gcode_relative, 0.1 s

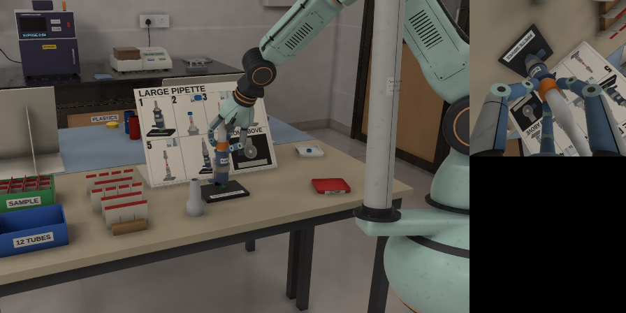R 295 497 153, 34 33 -88, 64 61 47, 34, tips 0 -24 145, 21 12 146, -23 12 147. Base. Camera -902 531 555, 94 -5 -35, -5 -100 1

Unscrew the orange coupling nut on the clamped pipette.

G91 G1 X0.3 Y-0.7 Z0.2 A0.0 B0.1 C5.3 S18.7
